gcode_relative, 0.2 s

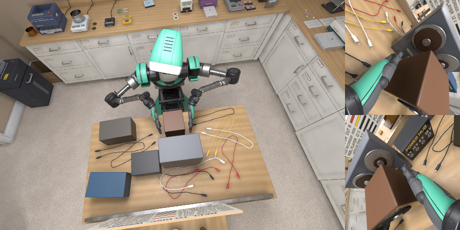R 528 -49 149, 34 90 -26, 72 -43 -54, 30, tips 57 104 74, 26 144 97, 4 153 102, -18 145 97, -39 121 88. L 540 35 127, 33 -90 -27, -71 -43 55, 30, tips 56 -104 74, 27 -143 97, 4 -153 102, -17 -144 98, -40 -123 85. Base. Camera 949 -16 1110, -43 0 -90, 12 99 -5

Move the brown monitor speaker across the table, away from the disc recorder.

T1 G91 G1 X20.2 Y11.5 Z-10.6 A0.0 B0.0 C0.0 S29.4
T2 G91 G1 X8.1 Y-4.9 Z-4.3 A0.0 B0.0 C0.0 S29.4
